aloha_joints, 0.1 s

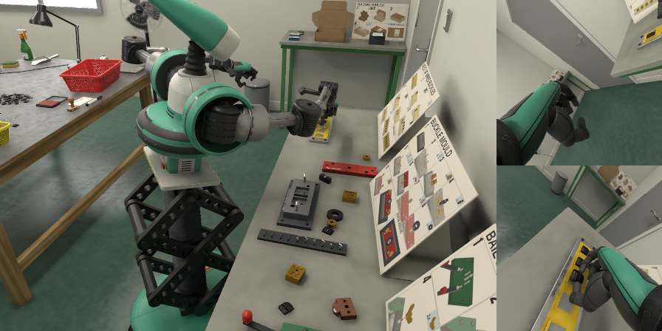R joints 87 -2 -80 46 77 -52 -4, 637 134 27, 0 1 -100, 63 78 1, 11, tips 18 28 107, 18 64 108, 7 44 64, -10 43 57, -22 41 52. L joints 79 117 -80 133 38 -34 51, 442 468 128, 37 24 -90, -92 -4 -39, 14, tips 17 -27 106, 17 -67 108, 6 -44 74, -10 -40 66, -21 -39 60. Torso joints 222. Base. Camera -275 -1135 731, 35 79 -51, 91 -41 -1
[1.386, 2.041, -1.395, 2.318, 0.655, -0.590, 0.896, 0.14, 0.017, -0.027, 0.106, 0.017, -0.067, 0.108, 0.006, -0.044, 0.074, -0.010, -0.040, 0.066, -0.021, -0.039, 0.060, 1.516, -0.040, -1.398, 0.803, 1.349, -0.902, -0.077, 0.11, 0.018, 0.028, 0.107, 0.018, 0.064, 0.108, 0.007, 0.044, 0.064, -0.010, 0.043, 0.057, -0.022, 0.041, 0.052, 0.222, 0.000, 0.000, 0.000]

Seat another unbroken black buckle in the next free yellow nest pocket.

[1.386, 2.040, -1.397, 2.318, 0.653, -0.590, 0.898, 0.14, 0.017, -0.027, 0.106, 0.017, -0.067, 0.108, 0.006, -0.044, 0.074, -0.010, -0.040, 0.066, -0.021, -0.039, 0.060, 1.517, -0.061, -1.422, 0.738, 1.418, -0.878, -0.162, 0.00, 0.018, 0.030, 0.105, 0.019, 0.058, 0.106, 0.007, 0.045, 0.064, -0.010, 0.043, 0.057, -0.021, 0.041, 0.052, 0.222, 0.000, 0.000, 0.000]
